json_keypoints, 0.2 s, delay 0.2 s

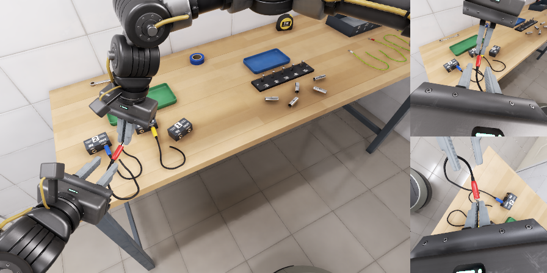R 694 -185 153, 27 27 -92, 96 4 29, 5. L 687 -97 164, 16 -90 -40, -96 -4 -29, 28. Camera 378 85 590, 24 -58 -78, -95 -32 -5
{"right": {"points": [661.5, -217.2, 263.7, 682.2, -185.7, 149.1, 705.8, -184.7, 156.3]}, "left": {"points": [667.4, 11.3, 212.3, 663.7, -98.0, 157.4, 709.7, -96.0, 171.3]}}

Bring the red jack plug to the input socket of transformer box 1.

{"right": {"points": [661.3, -217.5, 263.8, 684.1, -185.9, 149.9, 703.6, -185.1, 155.9]}, "left": {"points": [668.2, 1.0, 209.6, 664.6, -107.7, 153.3, 710.6, -105.8, 167.3]}}
